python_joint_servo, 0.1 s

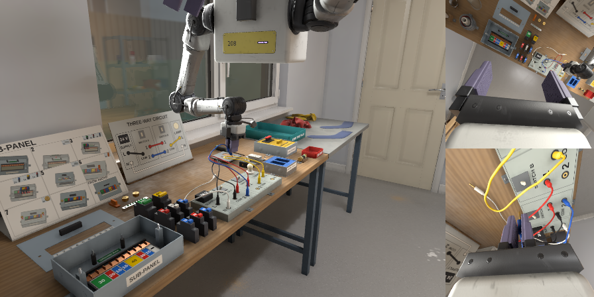R joints -9 30 -77 130 -6 -99 91, 62 -81 974, 5 -2 -100, 23 97 -1, 10. L joints 104 35 -84 112 -76 72 4, 468 40 1447, 12 -43 -89, -96 -27 0, 94. Torso joints 768. Base. Camera 1057 553 1336, -79 -54 -29, -56 83 0
right.servo_j([-0.164, 0.532, -1.351, 2.264, -0.101, -1.723, 1.597])
right.gripper.move(0.010)
left.servo_j([1.811, 0.610, -1.472, 1.953, -1.326, 1.248, 0.073])
left.gripper.move(0.094)
torso.move(0.768)
base.move(0.000, 0.000, 0.000)

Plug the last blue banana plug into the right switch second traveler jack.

right.servo_j([-0.190, 0.380, -1.430, 2.153, -0.338, -1.785, 1.675])
right.gripper.move(0.000)
